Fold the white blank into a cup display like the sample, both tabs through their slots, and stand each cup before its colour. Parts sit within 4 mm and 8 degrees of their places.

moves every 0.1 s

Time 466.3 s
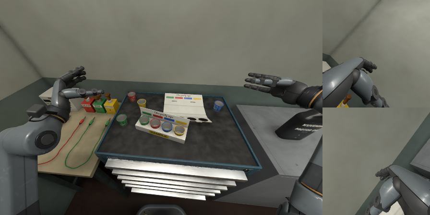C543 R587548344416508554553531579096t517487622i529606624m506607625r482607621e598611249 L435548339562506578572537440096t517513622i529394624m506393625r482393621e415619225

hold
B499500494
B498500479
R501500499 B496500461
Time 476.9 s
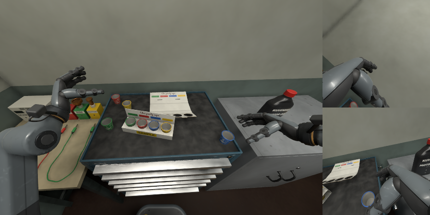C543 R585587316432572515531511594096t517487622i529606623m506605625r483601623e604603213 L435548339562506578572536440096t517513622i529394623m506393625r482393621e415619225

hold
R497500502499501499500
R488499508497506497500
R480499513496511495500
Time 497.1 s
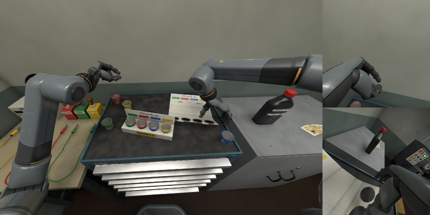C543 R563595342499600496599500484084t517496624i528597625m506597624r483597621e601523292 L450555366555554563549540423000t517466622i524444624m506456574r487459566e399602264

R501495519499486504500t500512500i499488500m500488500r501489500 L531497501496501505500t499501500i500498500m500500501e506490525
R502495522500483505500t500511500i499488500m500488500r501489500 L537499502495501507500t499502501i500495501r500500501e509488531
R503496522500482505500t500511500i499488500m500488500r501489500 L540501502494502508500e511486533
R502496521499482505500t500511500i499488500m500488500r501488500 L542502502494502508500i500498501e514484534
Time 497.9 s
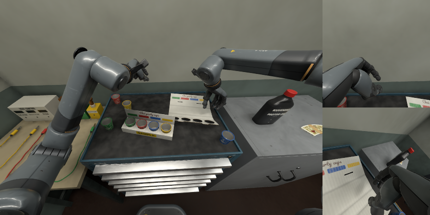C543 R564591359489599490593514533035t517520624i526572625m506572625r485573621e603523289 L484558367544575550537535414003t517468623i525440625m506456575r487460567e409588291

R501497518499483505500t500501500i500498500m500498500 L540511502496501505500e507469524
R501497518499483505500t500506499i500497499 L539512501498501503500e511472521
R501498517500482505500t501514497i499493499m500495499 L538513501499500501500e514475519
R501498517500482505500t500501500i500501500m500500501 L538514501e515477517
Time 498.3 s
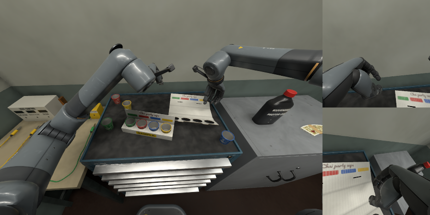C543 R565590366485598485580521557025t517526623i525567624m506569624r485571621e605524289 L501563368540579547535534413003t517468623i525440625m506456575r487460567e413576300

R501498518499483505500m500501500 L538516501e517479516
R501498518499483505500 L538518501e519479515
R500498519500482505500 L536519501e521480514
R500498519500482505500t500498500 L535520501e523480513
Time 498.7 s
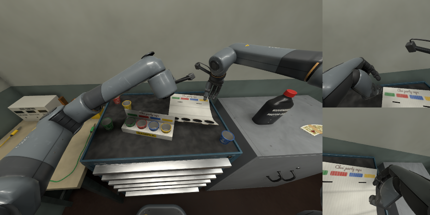C543 R565589374483596480560527575029t517525623i526569624m506570624r485571621e605527290 L517571369540579547535534413003t517468623i525440625m506456575r487460567e421567307

R501499519499483505500 L534523501e523483511
R502498520500483505500 L532526501e523485509
R501499520500483505500 L528528501e524484508
R501499521499483505500 L525529501e522486506
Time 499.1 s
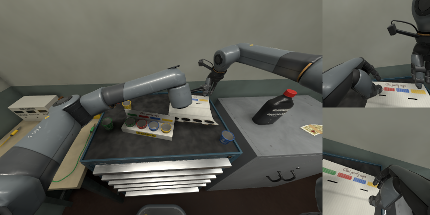C543 R565588383482595474537531588030t517523623i526569624m506570624r485570621e603531293 L531582370541579546535534413003t517468623i525440625m506456575r487460567e432559312

R500500522499483505500 L520529500e520486505
R501501522500484504500 L515528500500500500500e518485504
R501504519500488503500 L510525501e514488503
R500505516500493502500 L506519500e512491501
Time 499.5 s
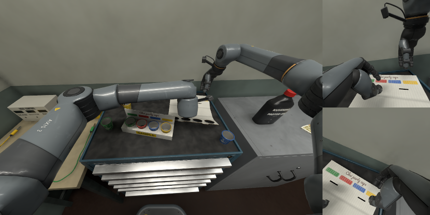C543 R566588392483593468514534593030t517523623i526570624m506570624r485570621e597536299 L539594370541579546535534412003t517468623i525440625m506456575r487460567e440553313

R500506510 L502513499e505493501
R500502504501499500500 L500506499
hold
hold
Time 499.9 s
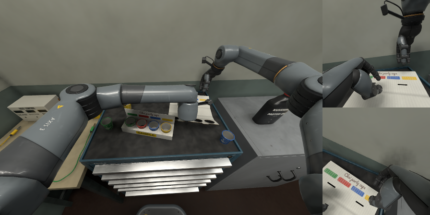C543 R566590394483593468511534593030t517523623i526570624m506570624r485570621e594538302 L539598370541579546535534412003t517468623i525440625m506456575r487460567e442551314

hold
R499509501 L502509499e506498500
R499517502 L505519498e510495501
R500523502 L506524498e513494501
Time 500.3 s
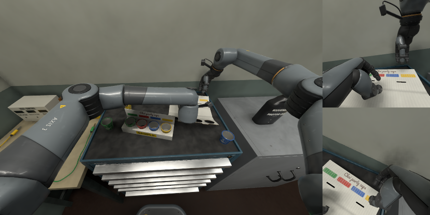C543 R566594395483593468511534593030t517523623i526570624m506570624r485570621e594540302 L541602370541579546535533412003t517468623i525440625m506456575r487460567e444551314

R501524501500499500500 L504525499e513498500
R500523499 L502521499e511497500
R499520496500500500500 L500516499e510494500
R498512492 L499512500t499504501e507495501
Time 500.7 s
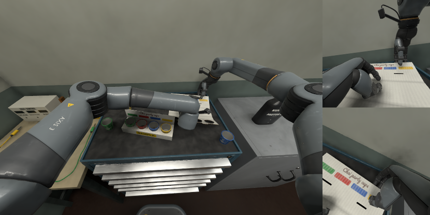C543 R566603395484593468510534594030t517523623i526570624m506570624r485570621e594544303 L542610369541578546535534412000t519462622i525440625m506456575r487460567e449549314

R499506490 L499510503t497508503
R500503495 Lt495510503
Lt494513504
R500500501 Lt493515504
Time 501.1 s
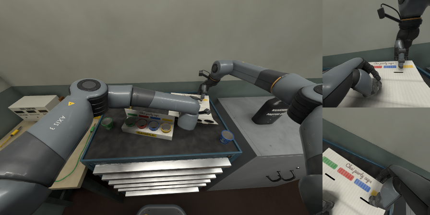C543 R565605392484593468510534594030t517523623i526570624m506570624r485570621e597543301 L542610369541578547535534412000t521459621i525440625m506456575r487460567e449548314

L498508502t492517504
R500500502t500502500m500498500r500496500 Lt491519504
R500495503t500505500m500495500r501494500 L499507501t490520503
R500489503r501494500 L499506501t489521503e504496500
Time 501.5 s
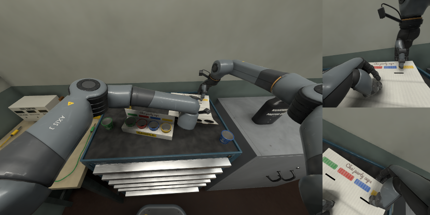C543 R565604392484593468510534593028t517525623i526570624m506568624r486567621e597543301 L542610370541578547535534413000t520461622i525440625m506456575r487460567e449548314

R502487500500501500500t500504500m500495500r501494499 Lt489522503e506494500
R503488497t500503500m500495500r501494499 Lt489522502e505493499
R504489495t500503500m500495500r500499500 Lt489522502
R504491493t500503500m500495500 Lt488523502
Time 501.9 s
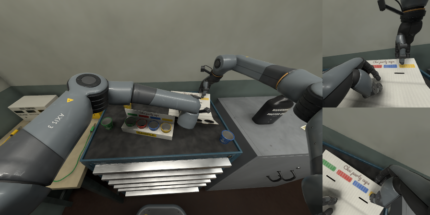C543 R566598390483593468511534593020t517529623i526570624m506562625r486562621e599540299 L542609370541578547535534413000t519464623i525440625m506456575r487460567e451544314

R504492492502500501500t500504500i500501500m500498500r500501500 Lt488523502
R504493491505500502500m500500499 Lt488524502
R504494489508500503500t500504500m500500499 Lt487524501
R504495489510500504500t500504500 Lt487524501
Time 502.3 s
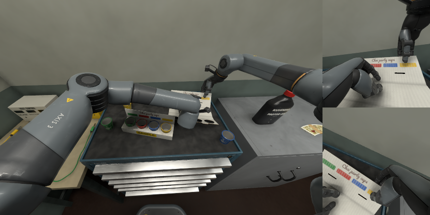C543 R568595386481595475510527596017t517533623i526571624m506563625r486563621e606538292 L542608370541578547535534413001t518466623i525440625m506456575r487460567e451543314

R503495489512500505500m500499500 Lt487524501
R502495489513500505500t500503500 Lt487524501
R501496488513499505500t500503500
R500497488513499506500t500503500
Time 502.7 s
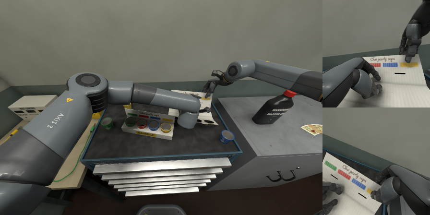C543 R568593382475597494508508599013t517537623i526571624m506564625r486563621e615536281 L542608370542578547535534413002t517466623i525440625m506456575r487460567e451543314

R500498489514499506500t500503500 Lt487525501
R500500490515498506500t500503500
R500502490515498506500t499503500
R500504491515497506500t500501499i500498500m500497499r500499500 Lt487525501
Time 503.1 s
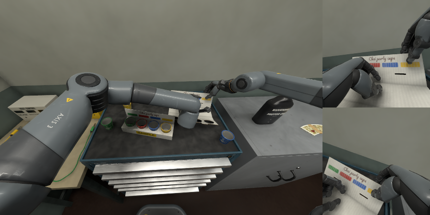C543 R568592378467593515506486599010t517541623i526571624m506564625r486563621e621536269 L542608370542578547535534413003t517467623i525440625m506456575r487460567e451543314

R500506493516497506500t501506497i500495499m500496498r500498499
R500506495515497505500t501511495i499492498m500494497r500498499 Lt487526500
R501504498509498503500t501511495m500495498r500498499
R501502501503500501500t501507497r500499500
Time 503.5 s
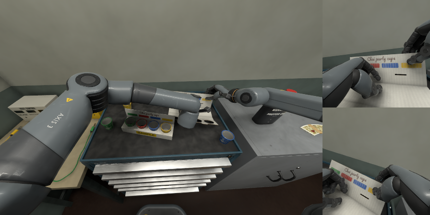C543 R568594376460586531503467594000t518548620i525566624m506560623r486561620e624538263 L542608370541578547535534413003t517468623i525440625m506456575r487460567e451543314

Lt488525500
R500501501t500502500i500497500
Rt500499500i500498500m500499500
Rt499500500
Rt500501500m500498500 Lt488524501
Rt500504499i500496499m500497499 L500511497
Ri500495499 L500509498t488523501
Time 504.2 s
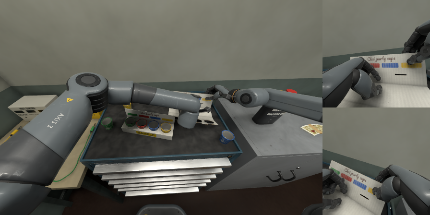C543 R568594376460586532504467594000t518548621i525567624m506559624r486560620e624538262 L542608370541578547535534413003t517468623i525440625m506456575r487460567e451543314

Rt500505498m500497499 L500508498
L500508498
Rt500506498i500494499m500496499r500499500 L500507498t489522501
R500503501t501508497i499493498m500496498 L500507498
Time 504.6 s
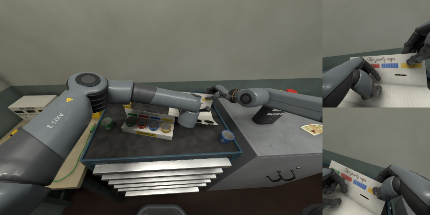C543 R568594376460586532504467594000t518548620i525566624m506559624r486560620e624538262 L542608371541578547535534413005t515469623i525440625m506456575r487460567e451543314

R500504501t501509496i499492498m500495498 L500507499t490521501
R500505500t501509496i499491498r500499500 Lt491520501
R500505500r500499500 Lt492519501
Lt492518501
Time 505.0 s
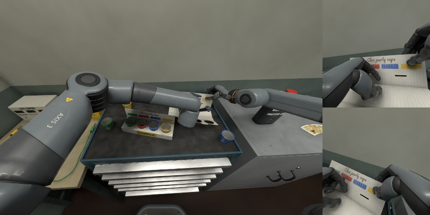C543 R568594376460586532504466594000t518549620i525566624m506559624r486558620e624538263 L542607371541578547535534413006t515470624i525440625m506456575r487460567e451543314

Rr500499500 Lt493517501
Lt493516501
Lt494516501
R500505499500500500500 Lt494515501
R499504497501500500500
R499504496502499500500 L500503498t495514502
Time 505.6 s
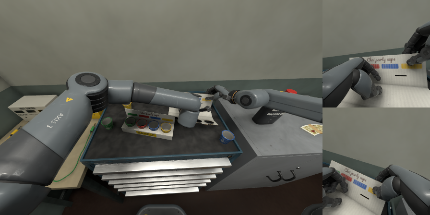C543 R568594375460585534504465594000t518550620i525566624m506559624r486558620e624538262 L542608371541578547535534413005t515470624i525440625m506456575r487460567e451543314

R499504497 L501495499
R500504498 L500487494500501501500t496512501
L499481483500502501500t498506500
L497477471500502502500t503492499
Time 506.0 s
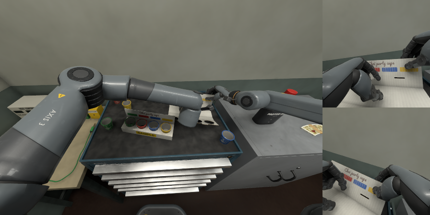C543 R568594375460585534503464593000t518550620i525566624m506559624r486558620e624538260 L541601365541579546533534412017t511482625i525440625m506456575r487460567e449539313

Rt500507497i499491497m500494498r500499500 L495479461499502504500t505487499
L495483456498502506500t505488499
L495486454497502508500t503493499
L495488455497502508500
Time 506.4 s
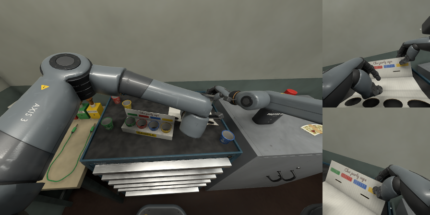C543 R568594375460585534503464593000t518550620i525566624m506559624r486557620e624538261 L539594346535584542527534410004t516469624i525440625m506456575r487460567e447531312

L495489458497501508500
R500504499 L496491463497501507500
L497493471498501506500
L498495481
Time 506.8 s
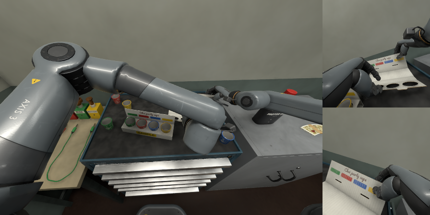C543 R568594375460585534503464593000t518550620i525566624m506559624r487557620e624538261 L537591331528588539523534409004t516468624i525440625m506456575r487460567e449525311

hold
L500500499499500501500
hold
hold
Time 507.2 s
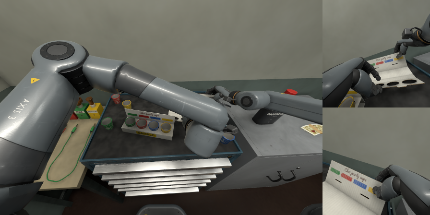C543 R568594375460585534503464593000t518550620i525566624m506559624r487557620e624538261 L536590330527588539522533408004t516468624i525440625m506456575r487460567e450525310

L500508499t500505500i500495500
L500516498t501507500i501492500
Rt499507497m500494497r500499500 L500520500500501500500t500507500
L501520504t500504500
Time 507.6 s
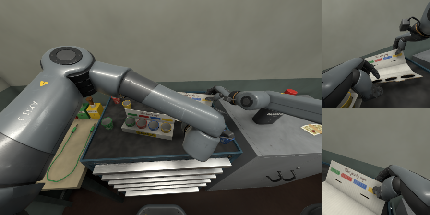C543 R568594375460585534503464593000t518550620i525566624m506559624r487557620e624538261 L536597330527588538522533408014t517475624i525432625m506456575r487460567e451527311

L502517511
L503513516
L502509516
L501507512
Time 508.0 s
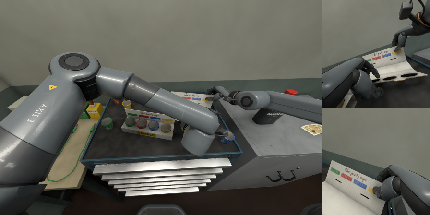C543 R568594375460585534503464593000t518550620i525566624m506559624r487556620e624538261 L537602336527588538522533408015t517475624i525432625m506456575r487460567e452530312

L501503507
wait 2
L500500500
Lt500495500i500504500
L501500502t500493500i499506500
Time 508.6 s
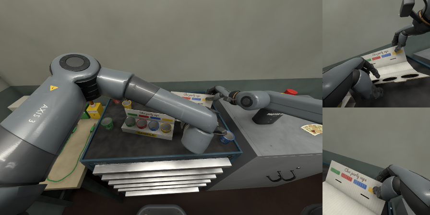C543 R568594375460585534503464593000t518550620i525566624m506559624r487556620e624538261 L538603337527588538522533408014t517475624i525432625m506456575r487460567e452531312

L502500503i499506500
L502498504497503502500t500494500i499506500
Rt499506498r500501500 L502496504494506503500t500495500i499506500
L502494505493508504500t500495500i499506500
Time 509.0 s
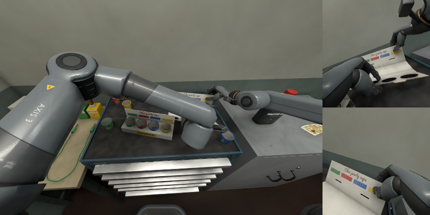C543 R568594375460585534503464593000t518550620i525566624m506559624r487556620e624538261 L538602338527590534517530406002t517467624i525440625m506456575r487460567e450530312

L502493506493509504500t500495500i499507500
L502492508492511504500t500494500i499507500
L503491509491512504500t500498499
L503491510490512504500t501494498i500506497m500500499r500500499
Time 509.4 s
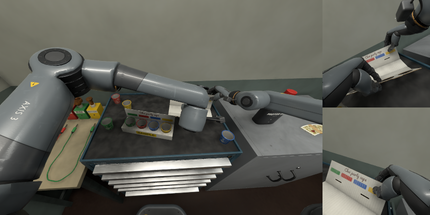C543 R568594375460585534503464593000t518550621i525566624m506559624r487557620e624538261 L539599341524595519500519402000t516464624i524446626m506456575r487460567e444528311

L504491512490511503500t501490496i499510495m500500497r500500497
L503492515490509502500t501487495i499511494
L503492516489507501500t501488496m500500497r500500497
L503494518489504501500m500500497r500500497
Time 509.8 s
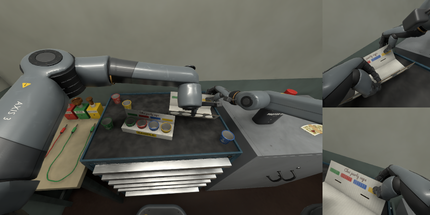C543 R568594375460585534503464593000t518550621i525566624m506559624r487557620e624538261 L541595346522598501486504401000t517461623i524447624m506456572r487459564e440529311

L503496519488502501500m500500497
L503499520488501501500m500500497r500500497
L503501520490500501500i499510497m500500497r500500497
L503504519492500501500
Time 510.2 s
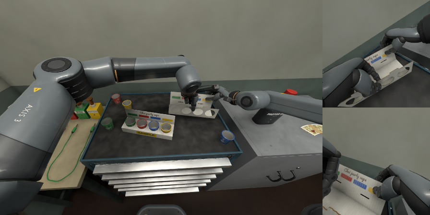C543 R568594375460585534503464593000t518550621i525566624m506559624r487557620e624538261 L542593353520597484485487402000t517461623i524448624m506456568r487459560e442534313

L503506517494500501500i499510496m500500497r500499497
L503508514495500501500
L502508510
L501505506499500500500m500499498r500499499
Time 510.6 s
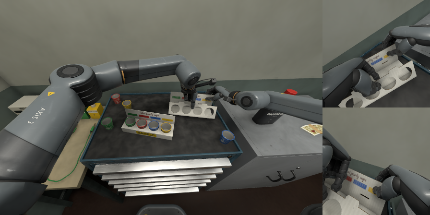C543 R568594375460585534503464593000t518550621i525566624m506559624r487557620e624538261 L542595359519595477485479403000t517461623i524448625m506456565r487458557e446538313

L501502502
hold
hold
hold
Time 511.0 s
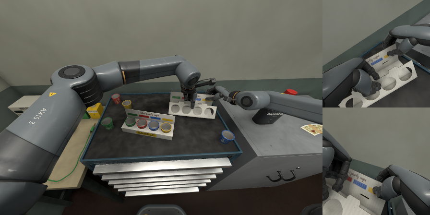C543 R568594375460585534503464593000t518550621i525566624m506559624r487557620e624538261 L543596359519595476485479403000t517461623i524447625m506455564r486458557e447538314

L501501502503498499500t500494498i499507497
L500501502507495498500t500498500i500502500
L499500499510492497500t500501500i500499500
L499500494512491497500t500502500i500499500
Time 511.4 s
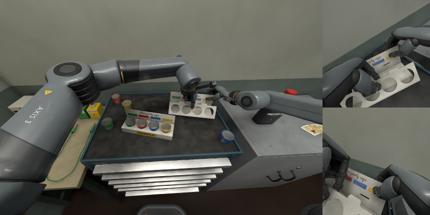C543 R568594375460585534503464593000t518550621i525566624m506559624r487557620e624538261 L543595359523596486491488401000t516462623i524446625m506455564r486458557e445535313

L498499486513491497500t500502500i500499499
Rm500493497r500499500 L498498477513491497500t500502500i500498500
L498496471513490496500t501508500i501492500m500501503r500501502
L498494468513490496500t500515500i501487500m500501507r500501505
